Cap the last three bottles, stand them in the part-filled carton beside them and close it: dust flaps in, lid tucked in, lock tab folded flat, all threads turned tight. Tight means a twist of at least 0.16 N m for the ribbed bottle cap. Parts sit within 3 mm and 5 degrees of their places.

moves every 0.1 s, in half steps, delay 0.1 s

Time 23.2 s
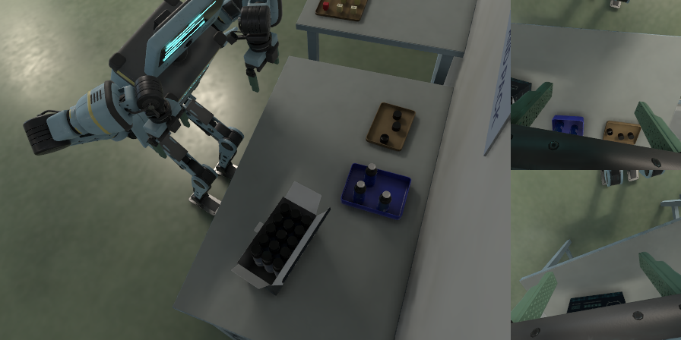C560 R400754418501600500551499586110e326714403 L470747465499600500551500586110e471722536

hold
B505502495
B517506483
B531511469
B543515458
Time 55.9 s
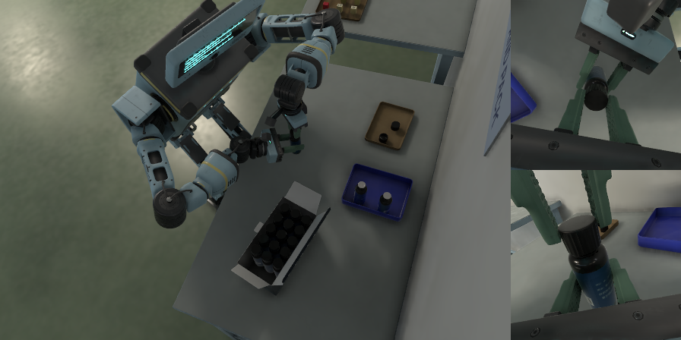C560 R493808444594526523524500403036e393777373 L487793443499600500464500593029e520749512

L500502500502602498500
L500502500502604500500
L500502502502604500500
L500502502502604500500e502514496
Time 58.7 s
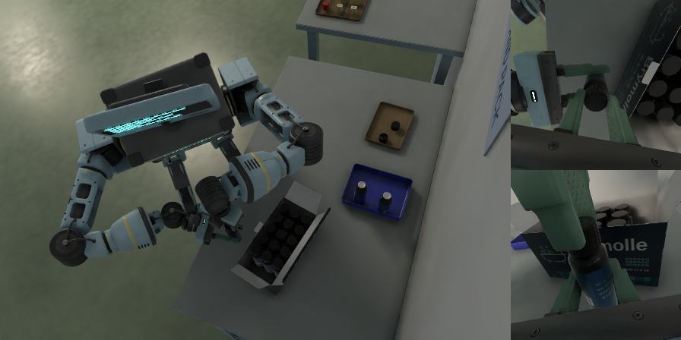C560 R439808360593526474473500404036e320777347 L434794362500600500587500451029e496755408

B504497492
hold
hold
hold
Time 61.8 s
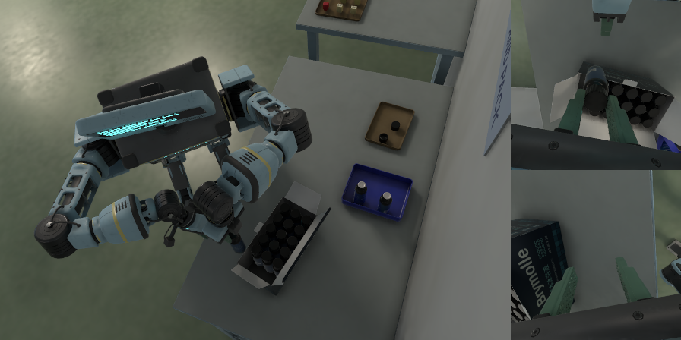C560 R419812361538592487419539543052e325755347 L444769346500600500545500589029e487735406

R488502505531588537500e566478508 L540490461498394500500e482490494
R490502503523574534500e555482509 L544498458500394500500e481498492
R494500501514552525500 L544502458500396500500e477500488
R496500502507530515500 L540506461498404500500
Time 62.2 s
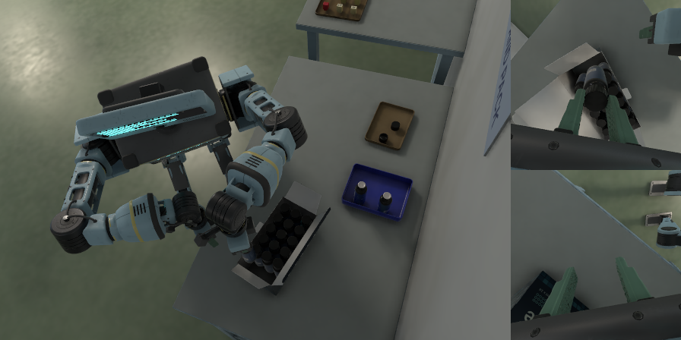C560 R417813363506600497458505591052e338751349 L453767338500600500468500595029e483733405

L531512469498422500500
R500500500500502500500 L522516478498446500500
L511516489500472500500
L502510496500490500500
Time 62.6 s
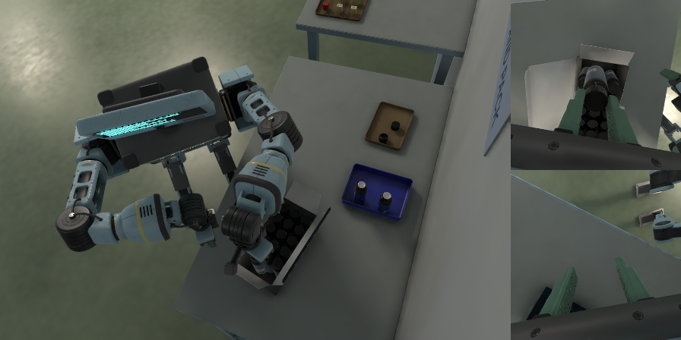C560 R416813363500600500471500596052e341750349 L460769331500600500420500560029e480735402

L500504500
hold
hold
hold
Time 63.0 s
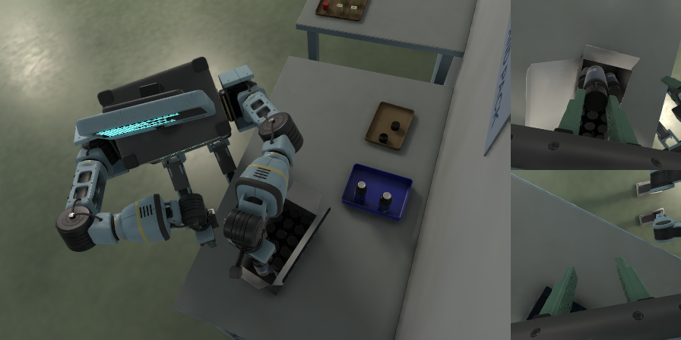C560 R417813363500600500470500596052e341750349 L460771330500600500417500556029e480735402

L500504502
L500514502
L500532502498498498500
L500548502496498498500
L500560502496500498500
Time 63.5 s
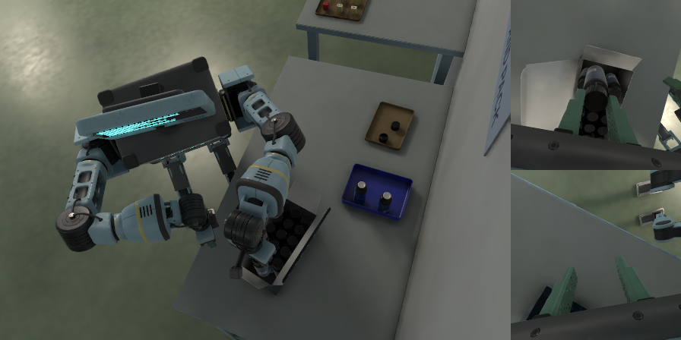C560 R417813363500600500470500596052e341750349 L460774331501600499417501556029e482736403

L502564500496500496500
L504564496496500496500
L509564495496500496500
L509560495496500496500e512516499
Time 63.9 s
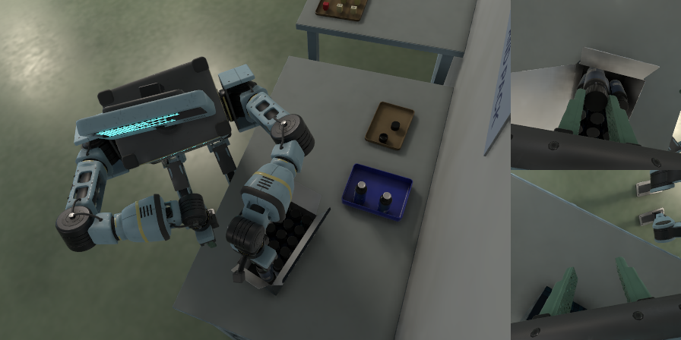C560 R417813363500600500470500596052e341750349 L460786331503600497417504556029e488741403

L509554495496500496500
L506538497498500496500
L504524498
L502512500
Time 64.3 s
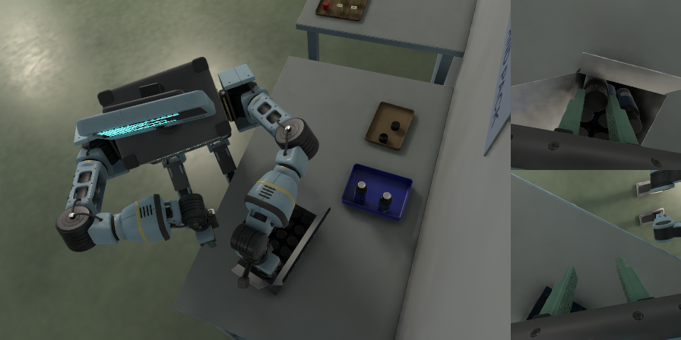C560 R417813363500600500470500596052e341750349 L462800330507600494417509555029e490744403

L502504500498500498500
hold
hold
hold
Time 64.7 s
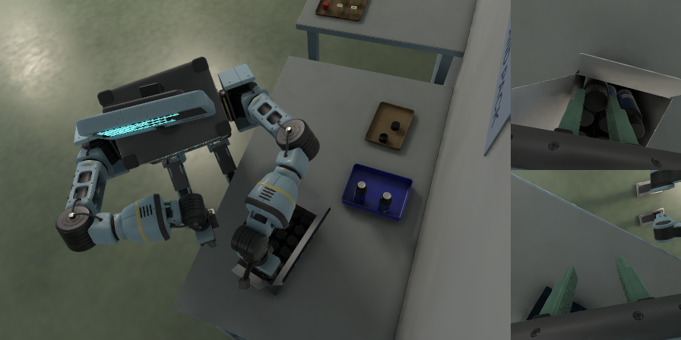C560 R416813363500600500470500596052e341750349 L463802330507600494417509555029e491745403

L500500498
hold
L500504500
L498508500
L500510498
L500510498498502500500
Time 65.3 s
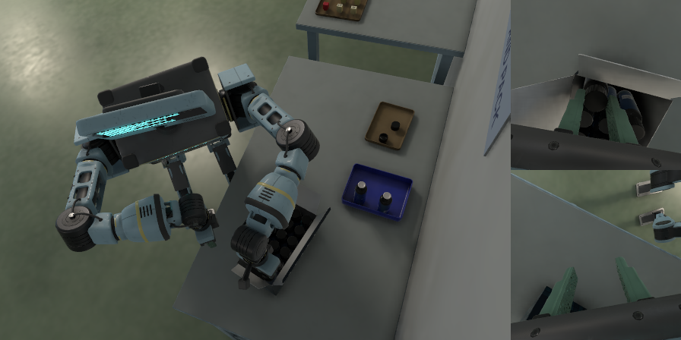C560 R417813363500600500470500596052e341750349 L462803330507600494417509555029e491745403

L500510500
L500508500
L500508500500500498500
L500508500
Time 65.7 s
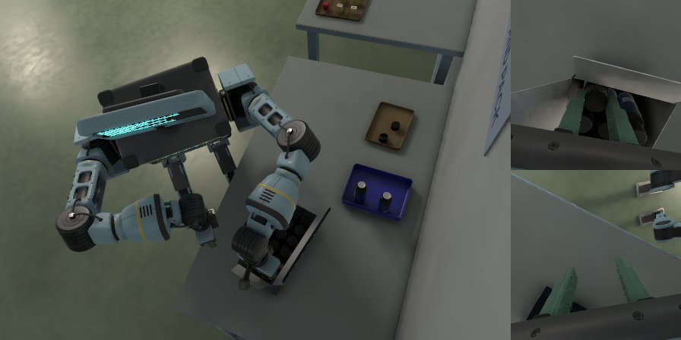C560 R417813363500600500470500596052e341750349 L462805330507600493418510556029e491746403

L500500500500500500500
hold
hold
hold
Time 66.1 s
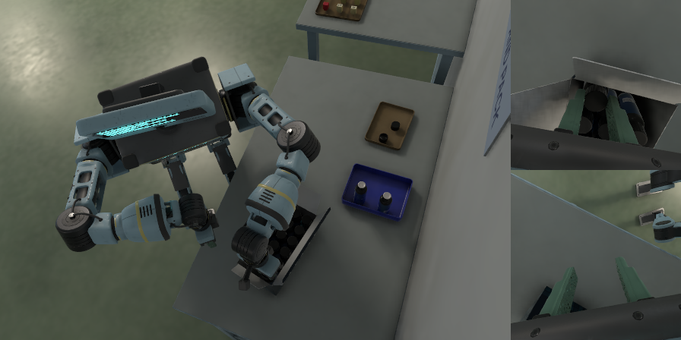C560 R417813363500600500470500596052e341750349 L462805330507600493418510556029e491747403

hold
hold
L500500500500500500510
L502500500500500500503
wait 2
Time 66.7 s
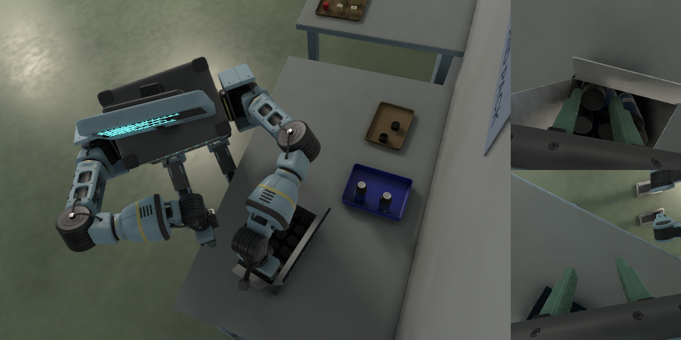C560 R417813363500600500470500596052e341750349 L462805330507600493418510556038e491747403

R500500500500500500494
R506494503504510496500 L498494500
R514486505511526491500 L498486502
R525472508522548482500 L496468504
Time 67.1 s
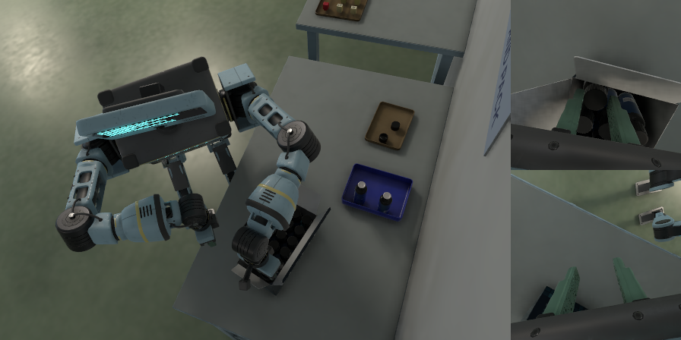C560 R417812363501600501473499596046e340750349 L462805330507600493418510556032e491746403

R537460513534570475500e472504495 L493450509
R547450516544584476500 L496442526
R551442515554590479500 L506444549500498500512
R553440517564588484500e474518494 L521454574
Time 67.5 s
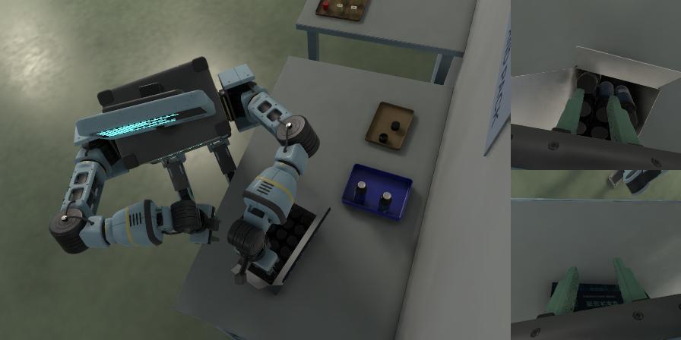C560 R425804366522596519519476595046e336752348 L461795332507600493418510556032e492742405

R551440517569584488500e476514496 L532466593502498502500
R549438516577578495500e482520494 L539474604502496502500e576502575
R549436514585574498500e487528493 L540476608
R549436512590566502500e495528493 L542476608504496502500e571522579
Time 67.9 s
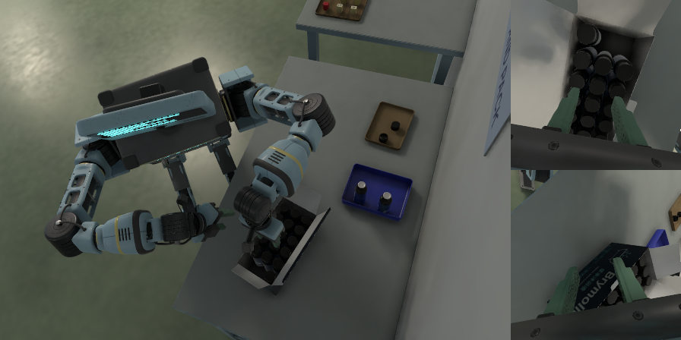C560 R436790369550576542563435542046e331755347 L467787352507600494416509554044e505738420

R547438512594556506500e503552490 L540476608504496502500e537522539
R547436512597548511500e515584487 L542480608e554518587
R545434512601540513500e525602492 L544480608500496502500e552524593
R545434514601530515500e534604499 L549486603502496502500e547540585
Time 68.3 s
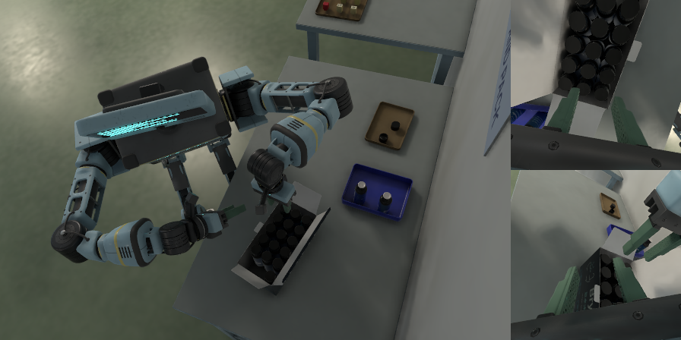C560 R445778372568547556569434472046e332767345 L475782372506600495415508553044e519742438

R541440512599520515500e542600506 L558500594504496502500e540544586
R532452507581512511500e539578510 L569518583
R522466506556506507500e527554510 L580532573504498502500e530566589
R512482505530502505500e517532508 L584542570504496502500
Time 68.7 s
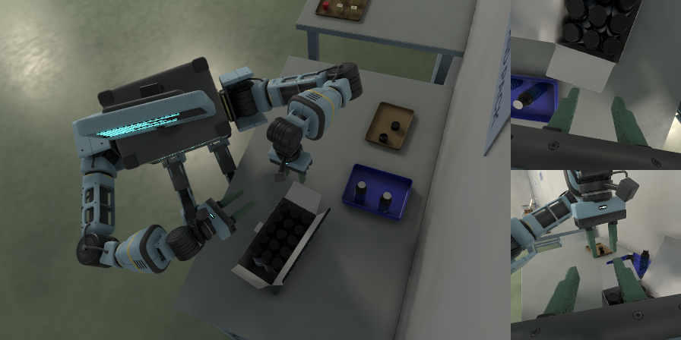C560 R454763374577507563563489423046e339786346 L488781396505600495414507550044e528751458

L588546566
R502498500 L587544564502496500500
R500500500 L586544566502496500500
L587544564502496500500
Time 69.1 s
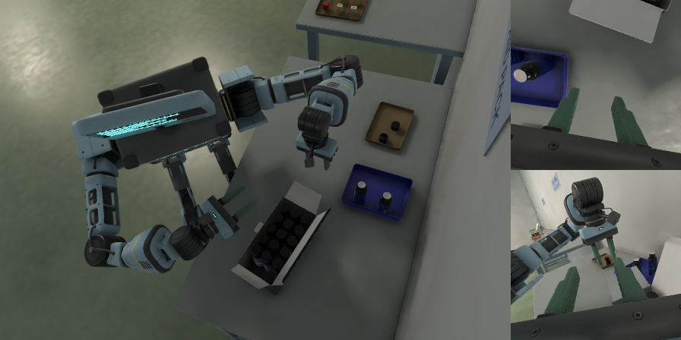C560 R456761374578500563563500422046e342790347 L505790409503600497413505549044e531766478

L587544564
L587544564502498502500
L587544564502496502500e475526572
L586544566502496500500
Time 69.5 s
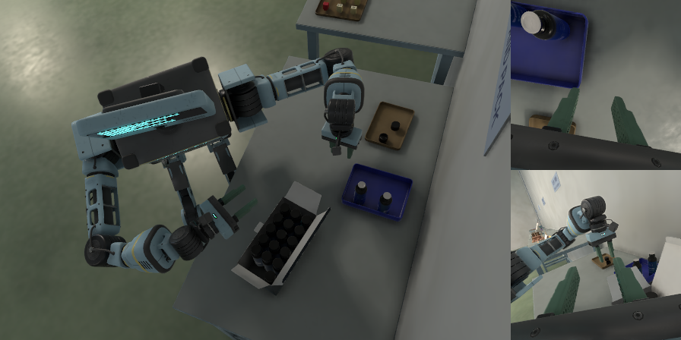C560 R456761374578500563563500422046e342790347 L526801425502600498411503546044e527776497

L584544566502496500500
L585546564e475504550
L587544562500498500500
L585542562502496500500
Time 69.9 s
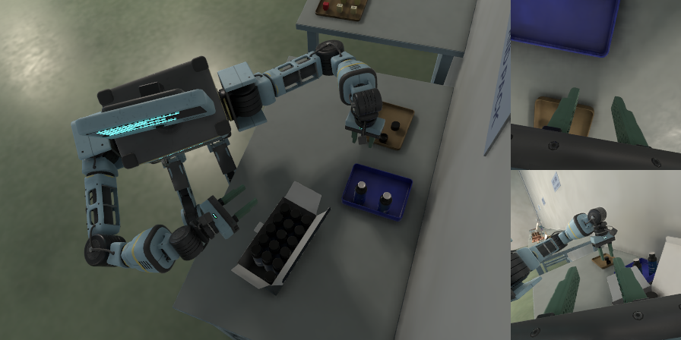C560 R456761374578500563563500422046e342790347 L545811440501600499410501544044e521779510

L581540560
L562532546500498500500
L541522532500498500500e498504504
L523512516e500506500
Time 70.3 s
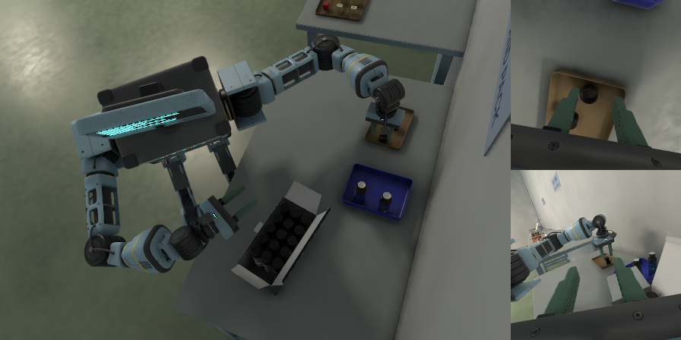C560 R456761374578500563563500422046e342790347 L562819453500600500409500542044e518779514

hold
hold
hold
L500508500
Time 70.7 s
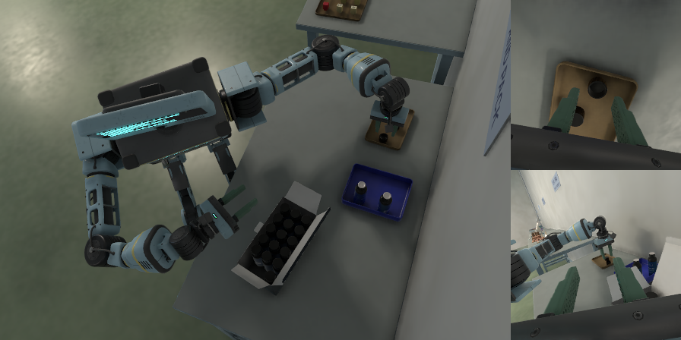C560 R456760374578500563563500422046e342790347 L565821455500600500409500541044e518779514

L500518500
L498526500
L498534502
L498534502
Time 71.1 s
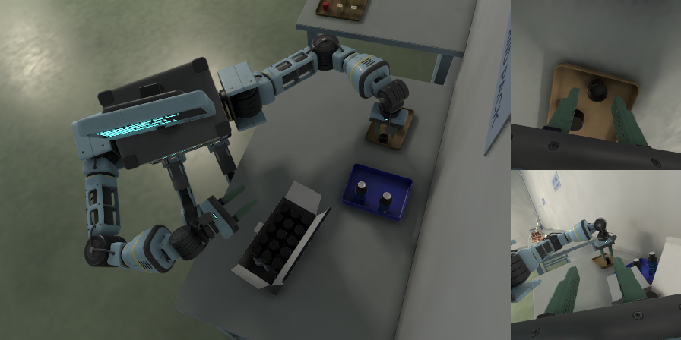C560 R456761374578500563563500422046e342790347 L565823455501600500409501541044e518779515

L500528500
L500520500
L500514500
hold
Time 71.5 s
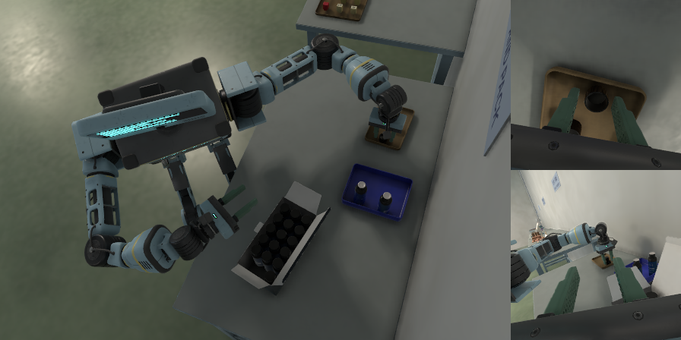C560 R456761374578500563563500422046e342790347 L564830455501600500409501541044e517779516

hold
L500500500500500502481
hold
hold
